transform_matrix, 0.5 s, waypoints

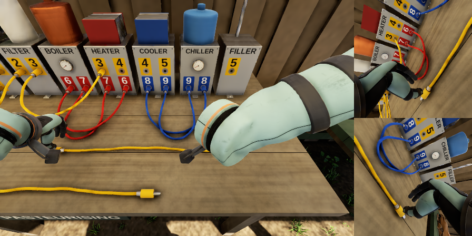R 490 -118 61, 5 -34 -94, 100 0 5, 22, tips 13 22 104, 18 57 105, 4 57 105. L 490 321 61, 5 34 -94, -100 0 -5, 22, tips 13 -22 104, 18 -57 105, 3 -57 105. Base. Head 0 27. Camera 252 1 388, 70 0 -72, 0 -100 0
right matrix: 0.020 0.999 0.048 0.490 0.940 -0.002 -0.341 -0.118 -0.340 0.052 -0.939 0.061; gripper: 0.022; thumb: 0.013 0.022 0.104; index: 0.018 0.057 0.105; middle: 0.004 0.057 0.105
left matrix: 0.019 -0.999 0.050 0.490 -0.940 -0.001 0.342 0.321 -0.342 -0.053 -0.938 0.061; gripper: 0.022; thumb: 0.013 -0.022 0.104; index: 0.018 -0.057 0.105; middle: 0.003 -0.057 0.105
base: 0.000 0.000 0.000
head: 0.001 0.473

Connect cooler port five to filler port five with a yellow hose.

right matrix: 0.020 0.999 0.048 0.491 0.940 -0.002 -0.341 -0.126 -0.340 0.051 -0.939 0.031; thumb: 0.013 0.022 0.105
left matrix: 0.019 -0.999 0.049 0.491 -0.940 -0.001 0.342 0.331 -0.342 -0.052 -0.938 0.031
head: 0.002 0.474
